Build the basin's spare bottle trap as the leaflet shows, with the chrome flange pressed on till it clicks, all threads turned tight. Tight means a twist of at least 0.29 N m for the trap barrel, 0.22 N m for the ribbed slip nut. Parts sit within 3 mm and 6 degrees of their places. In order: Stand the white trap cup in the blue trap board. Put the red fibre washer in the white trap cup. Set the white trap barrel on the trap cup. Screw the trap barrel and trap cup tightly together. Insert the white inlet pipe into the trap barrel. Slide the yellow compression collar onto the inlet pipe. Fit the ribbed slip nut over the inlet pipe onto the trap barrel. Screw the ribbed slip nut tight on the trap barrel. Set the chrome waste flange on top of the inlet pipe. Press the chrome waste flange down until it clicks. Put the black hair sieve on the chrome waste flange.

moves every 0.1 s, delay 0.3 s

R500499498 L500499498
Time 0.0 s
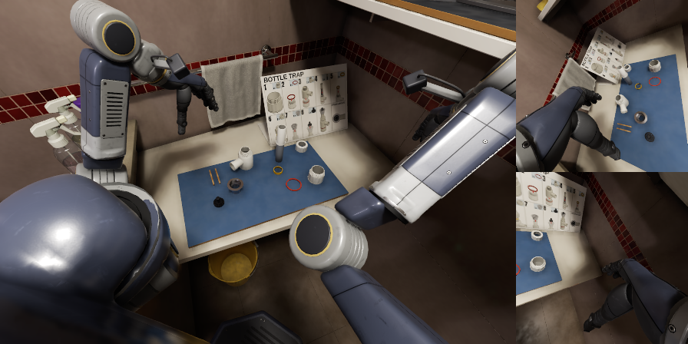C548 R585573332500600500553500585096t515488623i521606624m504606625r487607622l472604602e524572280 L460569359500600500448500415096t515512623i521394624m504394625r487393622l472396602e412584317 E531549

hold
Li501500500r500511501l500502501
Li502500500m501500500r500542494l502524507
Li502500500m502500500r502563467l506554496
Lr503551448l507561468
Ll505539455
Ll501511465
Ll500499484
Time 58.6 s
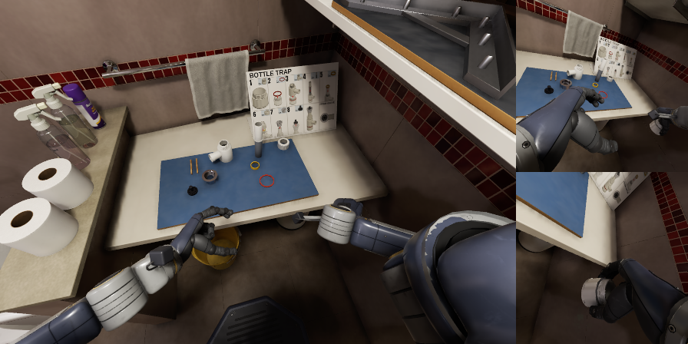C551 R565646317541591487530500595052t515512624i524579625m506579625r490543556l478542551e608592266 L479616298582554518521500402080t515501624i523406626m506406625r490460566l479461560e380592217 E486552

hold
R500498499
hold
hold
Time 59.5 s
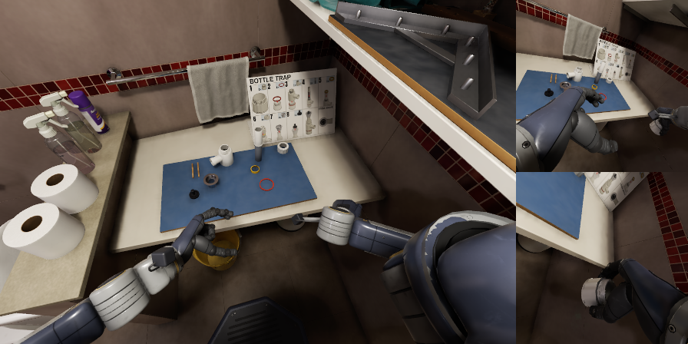C551 R565648317540591487531500595052t515512624i524579625m506579625r490543556l478542551e607592266 L479617298582554518521500402080t515501624i523406626m506406625r490460566l479461560e380592216 E486552

B520541501
B516533500
B509519500
hold
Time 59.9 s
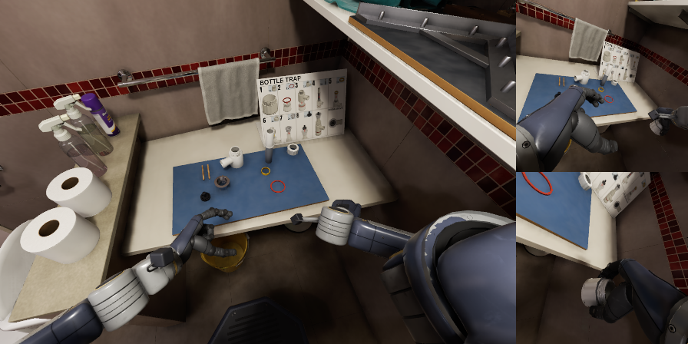C551 R564648317540591488530499595052t515512624i524579625m506579625r490543556l478542551e606593266 L478617298582554518521500402080t515501624i523406626m506406625r490460566l479461560e379592216 E486552

hold
hold
hold
hold
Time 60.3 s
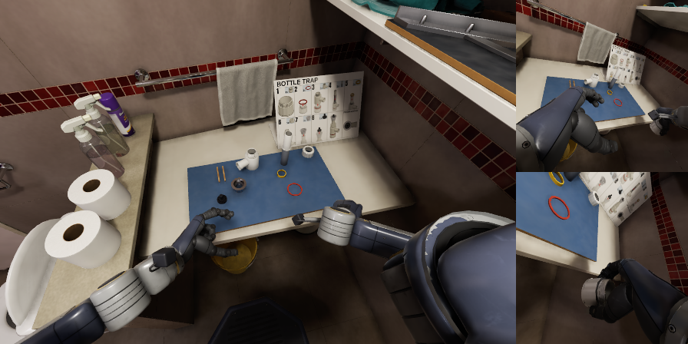C551 R567648316541590487531499595052t515512624i524579625m506579625r490543556l478542551e610592264 L481617298582554518521500402080t515501624i523406626m506406625r490460566l479461560e383593216 E486552

hold
hold
hold
hold
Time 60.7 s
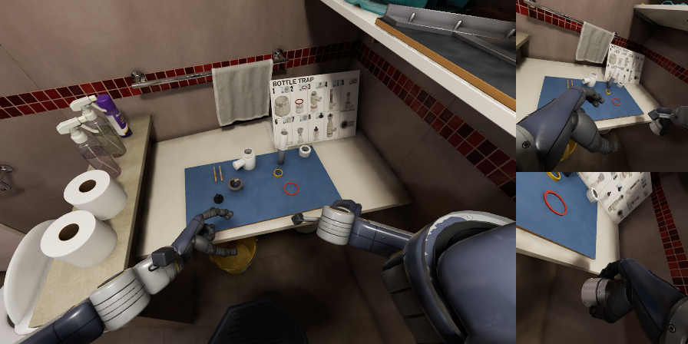C551 R565648317540591487531500595052t515512624i524579625m506579625r490543556l478542551e607592266 L479617298582554518521500402080t515501624i523406626m506406625r490460566l479461560e380592216 E486552

hold
R493500502500498501500
R484500505500495501500
R472500508499488502500
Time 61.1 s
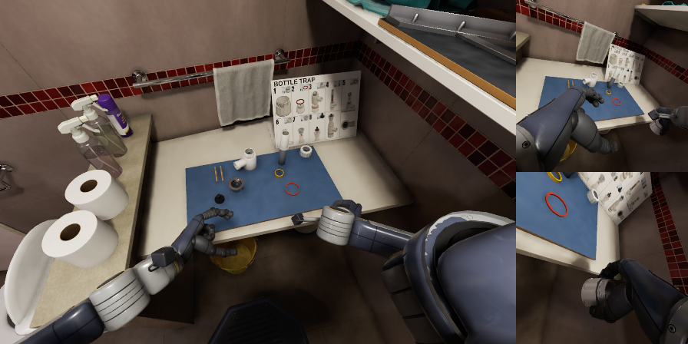C551 R565648317540591487530500595052t515512624i524579625m506579625r490543556l478542551e607592266 L479617298582554518521500402080t515501624i523406626m506406625r490460566l479461560e380592216 E486552

R461500512499482504500
R455501514499476505500
R454501514499472505500
R455501515500470504500
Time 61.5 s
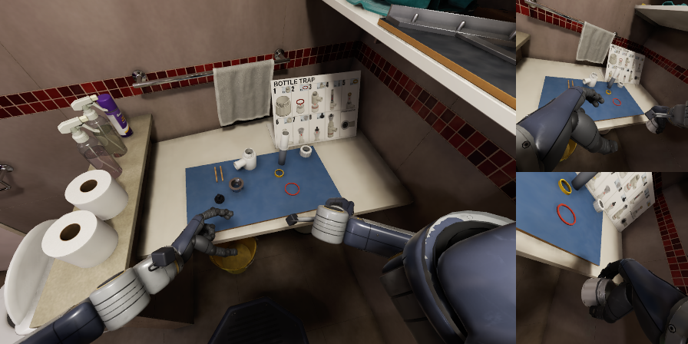C551 R558649320540591491521501598052t515512624i524579625m506579625r490543556l478542551e605594270 L479617298582554518521500402080t515501624i523406626m506406625r490460566l479461560e380592216 E486552

R455501515501468503500
R455501514501467502500e494485530
R455501514501468501500e491484533
R455503515501470500500e485487534
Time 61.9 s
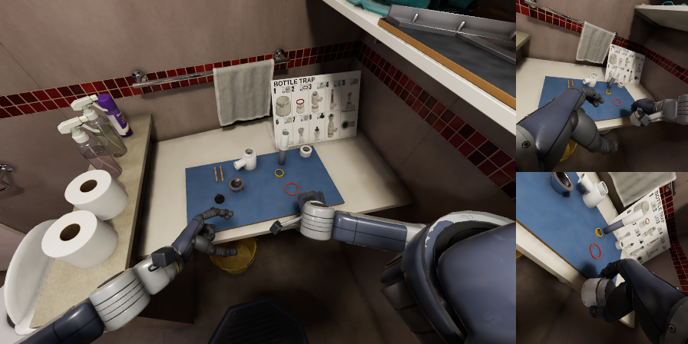C551 R538649327535594504480503598052t515512624i524579625m506579625r490543556l478542551e602594281 L479617298582554518521500402080t515501624i523406626m506406625r490460566l479461560e380592216 E486552

R456506515502472499500e481490533
R461513513502476498500e479495528
R468519511502482498500e479500521
R482522506502489499500e486505509
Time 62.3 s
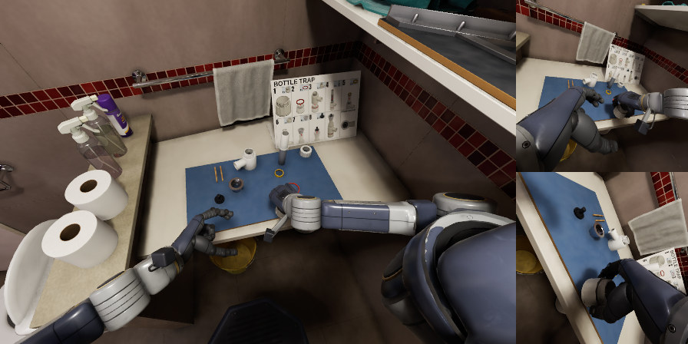C551 R517651335528594521437502577052t515512624i524579625m506579625r490543556l478542551e597588295 L479617298582554518521500402080t515501624i523406626m506406625r490460566l479461560e380592216 E486552

R495522501501495500500e494507500
R500516499
R501508499
hold
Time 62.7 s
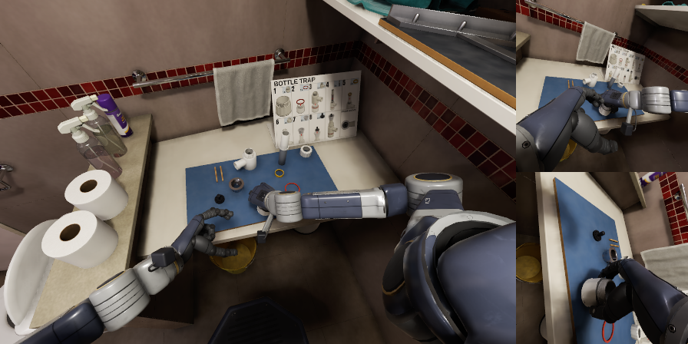C551 R503658340524592530418503557052t515512624i524579625m506579625r490543556l478542551e588588304 L480617298582554518521500402080t515501624i523406626m506406625r490460566l479461560e381592216 E486552

hold
R500500500
hold
Rt503529495i499485498m500486497
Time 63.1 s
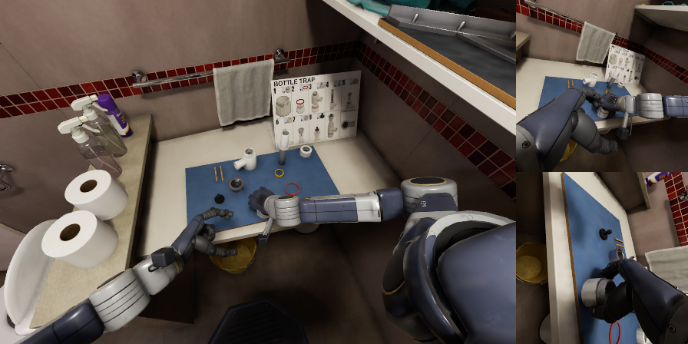C551 R503663340524592531417503556052t515512624i524579625m506579625r490543556l478542551e587590304 L479617298582554518521500402080t515501624i523406626m506406625r490460566l479461560e380592216 E486552

R500499499t501510499i500495499m500495499
Rt500499500i500501500m500501500
Rt500499500i500503500m500502500
Rt500498500i500504500m500503500
Rt500497500i500504500m500504500
R501498499t500489499i500511500m500512500r500498503l500499501 L500500500
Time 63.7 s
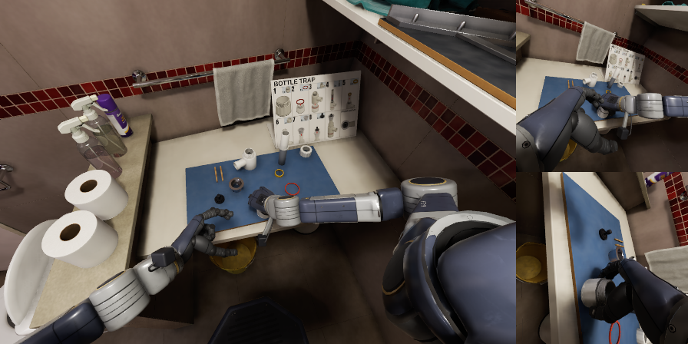C551 R503663340524592531417502556054t515510624i524580625m506579625r490543556l478542551e587590304 L479617298582554518521500402080t515501624i523406626m506406625r490460566l479461560e380592216 E486552

R501492499t500488500i500513500m500514500r500499503l501498505 L501504504
R500484500t500492500i500509500m500510500r500498507l500499504 L503509509
R501472500r500499504l500499503 L506519521
R503462502500502502500l500500502 L509529533
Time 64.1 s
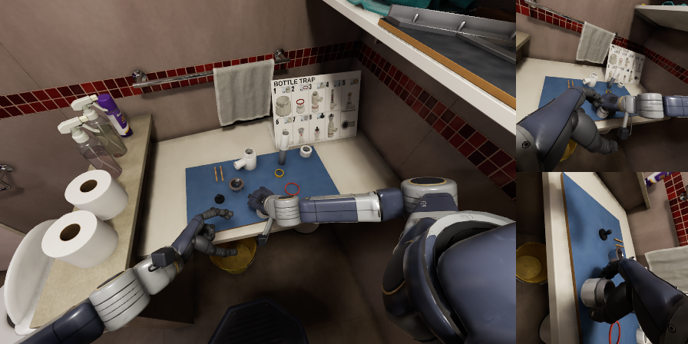C551 R503663340523592531417502556065t515506624i524586626m506586625r490543556l478541551e587590304 L479617298582554518521500402080t515501624i523406626m506406625r490460566l479461560e380592216 E486552

R516471513499513507500t500501500r500500502e516490492 L511534539500496500500
R528487523497523512500l500500502 L512535540500491500500
R532501526496528514500r500500502 L512537538501487500500
R531511524495531514500r500500502l500500502 L511538535501484501500
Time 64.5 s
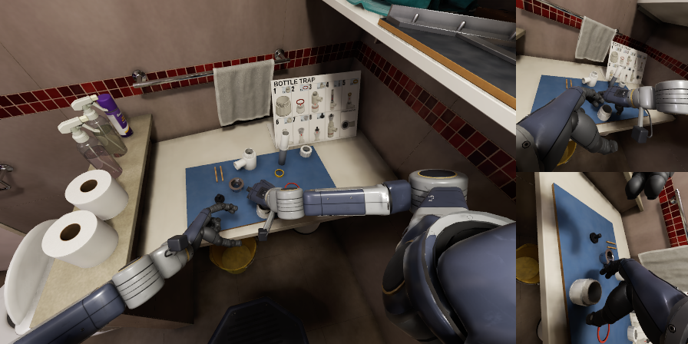C551 R503651340523592531418501557083t515497624i524595626m506595625r490541562l478540556e590585305 L482626308582554517521500402080t515501624i523406626m506406625r490460566l479461560e384599225 E486552

R529515523494532513500e500524477 L508536529500486501500
R528516524494531511500l501500501e495521484 L506532521500489500500
R528518526493530509500r500499501e492518490 L503522511500493500500
R528518525493528508500e490515495 L501511503
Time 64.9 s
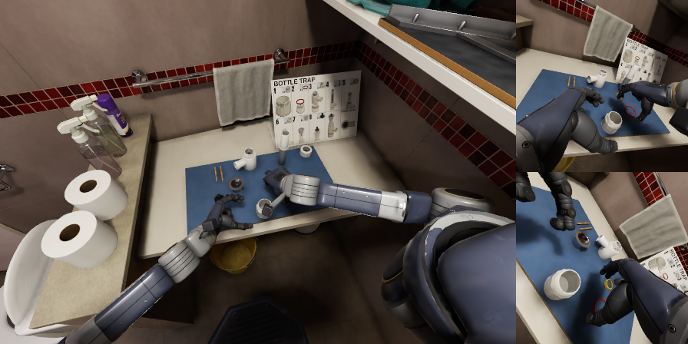C551 R516650351513598517448492585082t515498624i524595626m506595625r490541564l478540558e596590293 L486642325578554532538500407080t515501624i523406626m506406625r490460566l479461560e405617225 E486552

R522513518495520505500l500499501e493509499 L499504500
R513508510498510502500e496504501 L499501499
R506503504500504500500
R501500500500501500500
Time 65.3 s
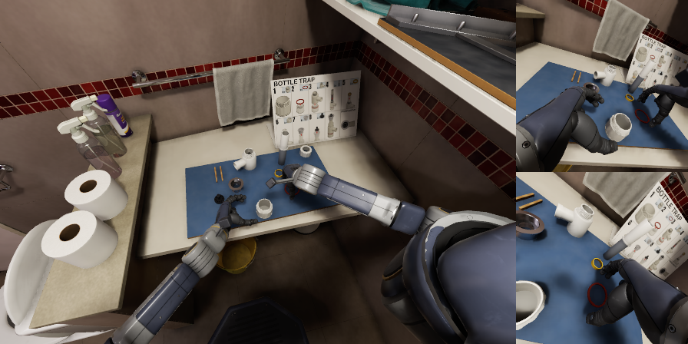C551 R528659362502600502493498600082t515498624i524595626m506595625r490540566l479540559e593598288 L488653332574554539547500412080t515501624i523406626m506406625r490460566l479461560e419624223 E486552

hold
hold
hold
hold
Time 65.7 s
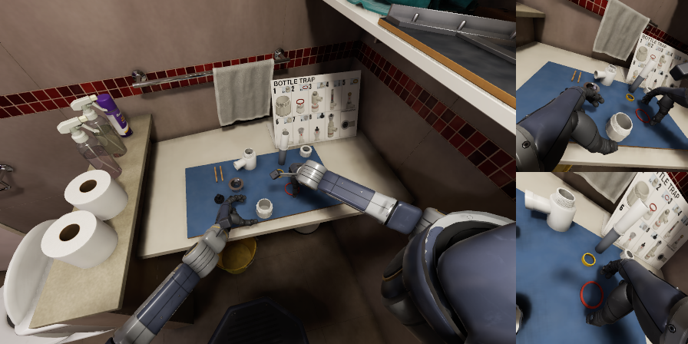C551 R532661364500600500503500600082t515498624i524595626m506595625r490540566l478539560e592599288 L488653332574554539547500412080t515501624i523406626m506406625r490460566l479461560e419624223 E486552

R499499498
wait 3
Ri499500500m500499500
Rt500497500i497503500m499486498
Rt500494500i494507500m499461482
Rt500491499i493509499m500455463
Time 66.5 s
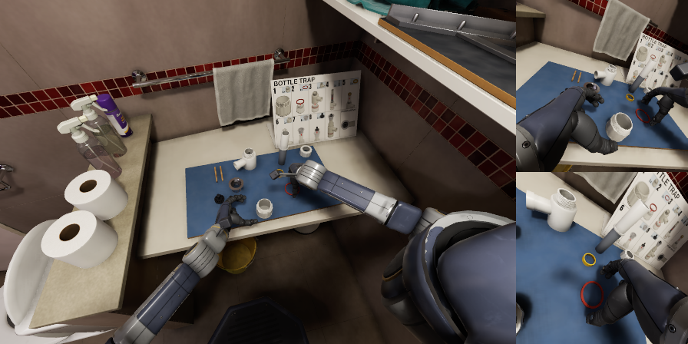C551 R532661364500600500503500600082t515498624i524595626m506595625r490540566l478539560e592599288 L488653332574555539547500412080t515501624i523406626m506406625r490460566l479461560e419624223 E486552

Rt500493498i494506498m501466458
Rm501486471
hold
Ri500503499m500499494
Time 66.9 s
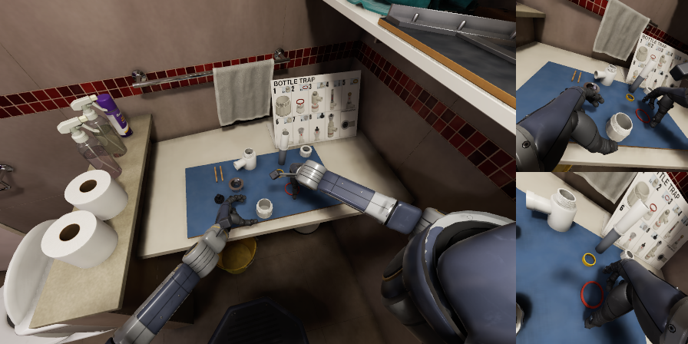C551 R532661364500600500503500600072t515491624i517604624m505551598r490540566l478539560e592599288 L488653332574555539547500412080t515501624i523406626m506406625r490460566l479461560e419624223 E486552

Rm500500495
hold
hold
R500502499t501513502i500494501
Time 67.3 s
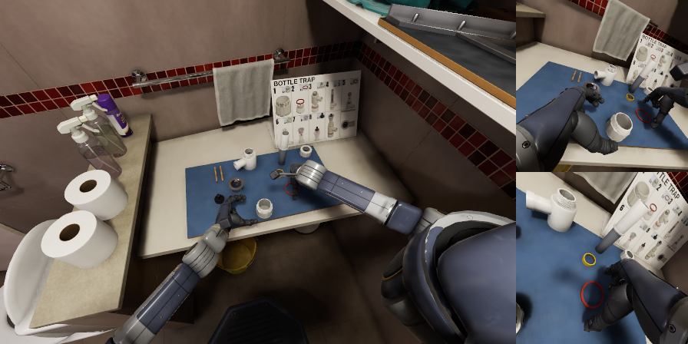C551 R532661364500600500503500600070t515488623i515603625m506544577r490540566l478539560e592599288 L488653332574555539547500412080t515501624i523406626m506406625r490460566l479461560e419624223 E486552

R500505499t501517499i500488501
R499509499t501517495i500488500
R499511499t500507497
R499511499t500503498i500497496
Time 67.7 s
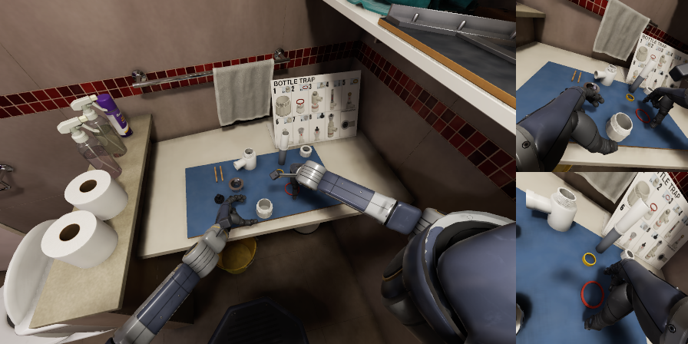C551 R532662364500600500503500600062t515495624i515599626m506544574r490540566l478539560e592599288 L488653332574555539547500412080t515501624i523406626m506406625r490460566l479461560e419624223 E486552

R500511499t500509498i500492501m500500499r500501499l501501499
R499509499t500501498i500499498m500500501r500501500l501500500
R500507498t499503498i500497500m501500500
R500508498t500506499i501491499m500500498r500500498l500500498
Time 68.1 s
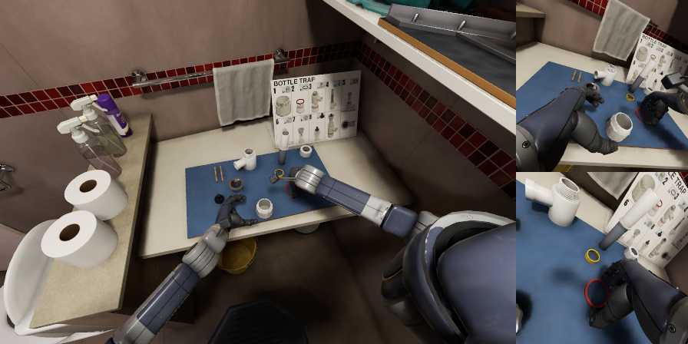C551 R532667364500600500503500600044t515507620i515588624m506544574r490540566l478539560e591601287 L488653332574555539547500412080t515501624i523406626m506406625r490460566l479461560e419624223 E486552

Rt497497500i500499496m500500501r500499500l499500500
Ri500499495m500500501l500500501
Rt500493500r500500501l500500501
Rt499495501i501500498
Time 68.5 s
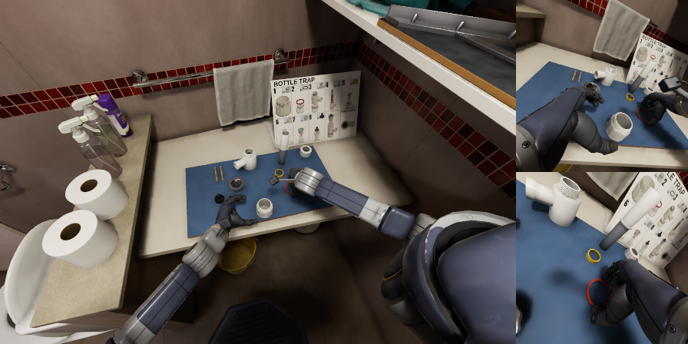C551 R532668366500600502503498600036t515514618i515586623m506544573r490541565l479539559e590603287 L488653332574554540547500412080t515501624i523406626m506406625r490460566l479461560e419624224 E486552

R501503496t499494501
R501503495t499493502i500500501
Rt501491501
Rt502489501
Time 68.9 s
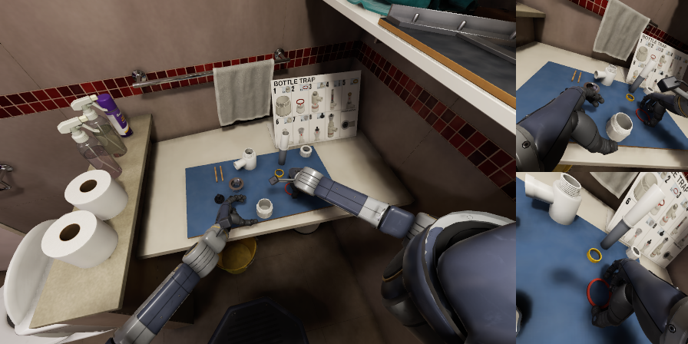C551 R532668365500600500503500600038t513512618i515586618m506544574r490540566l478539560e590602287 L488653332574554539547500412080t515501624i523406626m506406625r490460566l479461560e419624223 E486552

Rt502488501i500500501
Rt502488500
Rt501495498i500496494
R500505497t501503492i500495493
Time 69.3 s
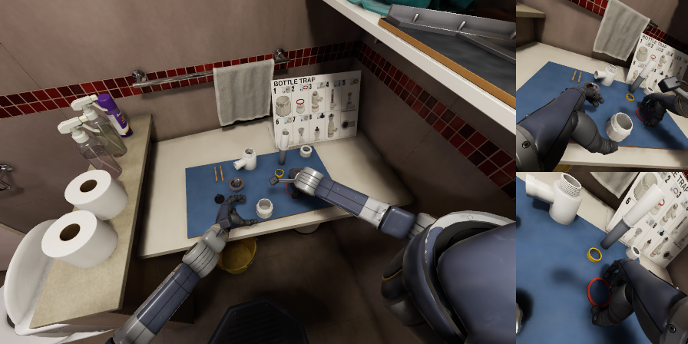C551 R532668364500600500503500600039t514511618i515586619m506544574r490540566l478539560e590602287 L488653332574554539547500412080t515501624i523406626m506406625r490460566l479461560e419624223 E486552

R500505497500500500500t501506492i500495493
R500504498t501507492i501496493
R500502499t501506495i500501501
Rt500500501i499500500
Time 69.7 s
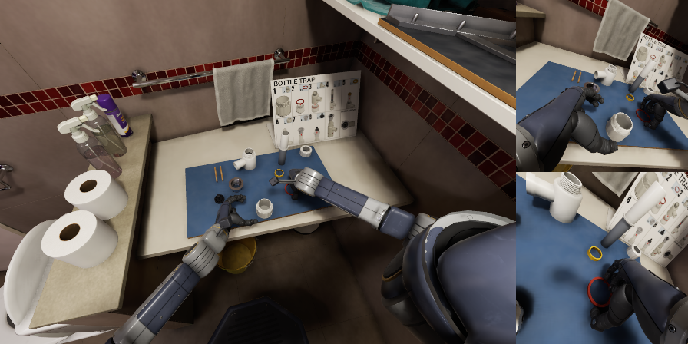C551 R532669364500600499503501600038t515509613i515582613m506544574r490540566l478539560e590603287 L488653332574555539547500412080t515501624i523406626m506406625r490460566l479461560e419624223 E486552

Rt499502502i500496501m500500499r500500499l500500499
Rt499503502i500494499m500500497r500500497l501500497
Rt500505499i501494498
R500496499m500500497r500500497l501501497
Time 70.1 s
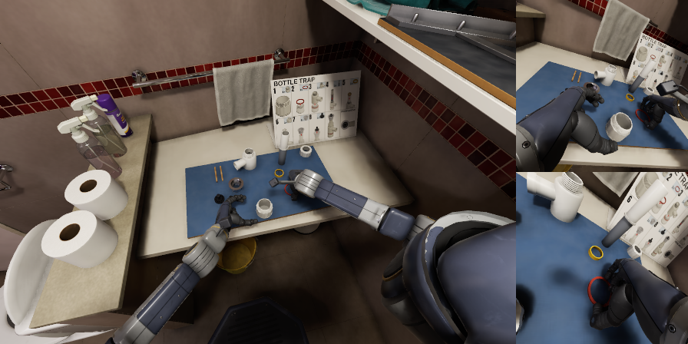C551 R532670364500600500503500600034t516514609i515581611m506544574r490540566l478539560e590603286 L488653332574554539547500412080t515501624i523406626m506406625r490460566l479461560e419624223 E486552

R500491499m500500497r500500497l500500498e503494504
R499483499m500500497l500500498
R499479499m500500497r500500497l500500498
R500482499
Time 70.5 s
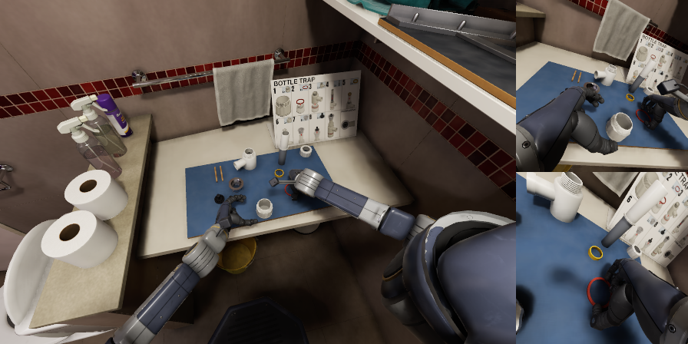C551 R532669364500600500503500600034t516513610i515580610m506544571r490540562l479540556e590603286 L488653332574555539547500412080t515501624i523406626m506406625r490460566l479461560e419624223 E486552

R500487499m500500497r500501498l500501498
R500492499
hold
Rm500501498r499501499l500501499
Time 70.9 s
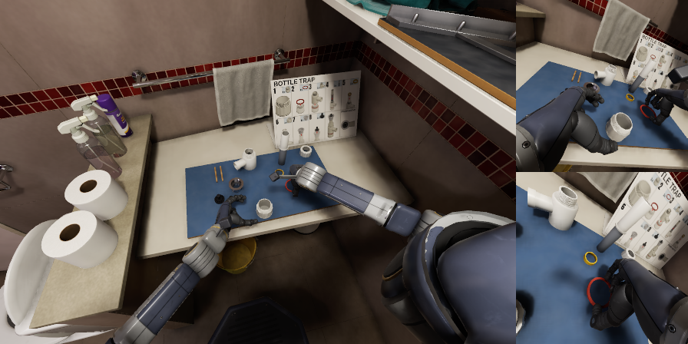C551 R532662364500600500503500600034t516513610i515580610m506544567r491540559l479540554e592600288 L488653332574554539547500412080t515501624i523406626m506406625r490460566l479461560e419624223 E486552

hold
R499499499
R499492498500498500500
R497484496500496501500
R486475487498490503500e510486504
R472470477497483505500e511483506
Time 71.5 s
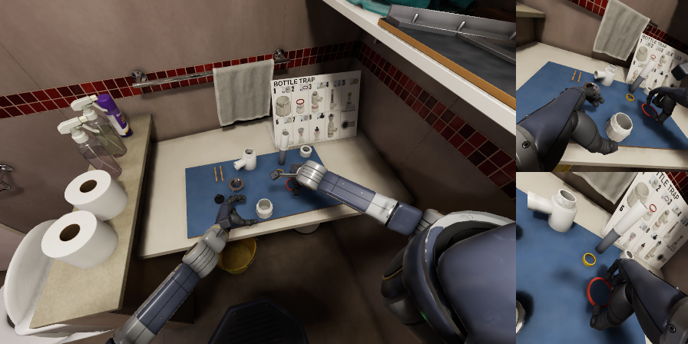C551 R532660364500600500503500600034t516513610i515580610m506545564r490541558l478541552e592600288 L488653332574555539547500412080t515501624i523406626m506406625r490460566l479461560e419624223 E486552

R462478468497479507500e508488503
R457491463498477508500e503495501
R457502463498478508500e498501501
R461509466498482507500e495505502
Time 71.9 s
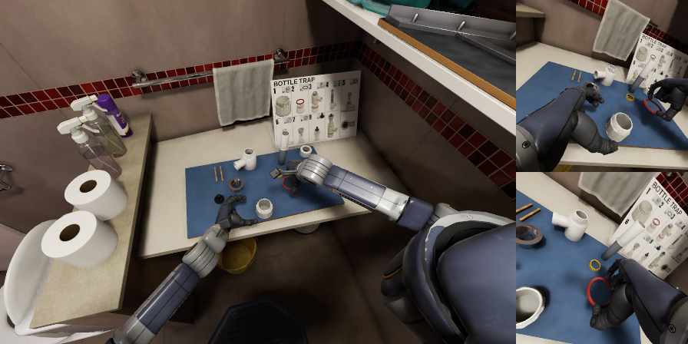C551 R525651358496600497487502599034t516513610i515580610m506545564r490542558l478541552e596594289 L488653332574555539547500412080t515501624i523406626m506406625r490460566l479461560e419624223 E486552

R474511478499489504500e495506501
R489510490500495502500e497505499
R497507496e499502499
hold
